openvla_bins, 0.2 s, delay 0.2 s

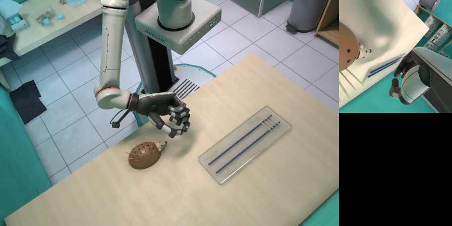R 54 67 961, 71 64 -29, 62 -38 69, 0, tips 24 53 154, 26 81 157, 9 62 105, -14 57 94, -30 55 84. Base. Camera 954, -11 -54 -83

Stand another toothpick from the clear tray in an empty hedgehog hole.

140 127 130 125 104 113 1 128 128 128 128 128 128 128 128 128 128 128 128 128 128 128 128 128 128
